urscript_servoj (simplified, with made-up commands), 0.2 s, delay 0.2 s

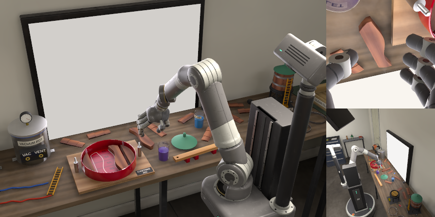R joints 50 19 -33 117 27 31 -107, 192 -560 135, 16 -38 -91, 97 -12 22, 69, tips 0 -47 176, 30 45 178, 0 45 178, -30 45 178. Torso joints 680. Base. Camera 776 955 1226, -34 -79 -51, -92 39 1
servoj([0.8772, 0.3314, -0.5753, 2.0353, 0.4775, 0.5454, -1.8666])
rq_move(139)
set_thumb([0.000, -0.047, 0.176])
set_index([0.030, 0.045, 0.178])
set_middle([0.000, 0.045, 0.178])
set_ring([-0.030, 0.045, 0.178])
set_torso([0.680])
set_base([0.000, 0.000, 0.0000])

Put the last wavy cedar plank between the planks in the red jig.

servoj([0.9474, 0.3449, -0.5164, 2.0543, 0.5241, 0.4920, -2.0052])
rq_move(138)
set_thumb([0.000, -0.048, 0.176])
set_base([0.000, 0.000, 0.0006])
